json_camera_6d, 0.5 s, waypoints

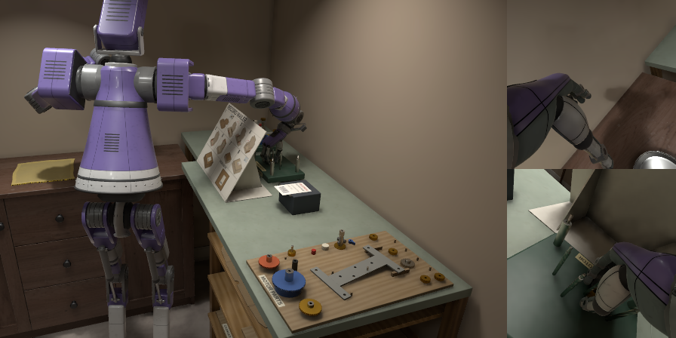R 79 -34 1812, -6 92 38, -86 15 -49, 23, tips 15 26 125, 23 63 125, 6 65 126, -10 41 61. L -632 -326 1911, -4 92 39, 0 39 -92, 96, tips 15 12 123, 21 -106 124, 4 -106 125, -13 -107 122. Base. Camera 725, 4 -92 -39
{"right": {"position": [0.079, -0.034, 1.812], "rotation": [0.509, 0.358, -0.783, -0.859, 0.147, -0.491], "gripper": 0.023, "thumb": [0.015, 0.026, 0.125], "index": [0.023, 0.063, 0.125], "middle": [0.006, 0.065, 0.126], "ring": [-0.010, 0.041, 0.061]}, "left": {"position": [-0.632, -0.326, 1.911], "rotation": [0.999, 0.037, 0.020, 0.004, 0.395, -0.919], "gripper": 0.096, "thumb": [0.015, 0.012, 0.123], "index": [0.021, -0.106, 0.124], "middle": [0.004, -0.106, 0.125], "ring": [-0.013, -0.107, 0.122]}, "base": [0.000, 0.000, 0.000]}

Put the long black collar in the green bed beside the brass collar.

{"right": {"position": [0.091, -0.094, 1.773], "rotation": [0.460, 0.367, -0.809, -0.886, 0.128, -0.446], "gripper": 0.022, "thumb": [0.015, 0.028, 0.124], "index": [0.023, 0.064, 0.125], "middle": [0.006, 0.064, 0.126], "ring": [-0.010, 0.040, 0.066]}, "left": {"position": [-0.631, -0.325, 1.911], "rotation": [0.999, 0.037, 0.020, 0.004, 0.394, -0.919], "gripper": 0.096, "thumb": [0.015, 0.012, 0.123], "index": [0.021, -0.106, 0.124], "middle": [0.004, -0.106, 0.125], "ring": [-0.013, -0.107, 0.122]}, "base": [0.000, 0.000, 0.000]}
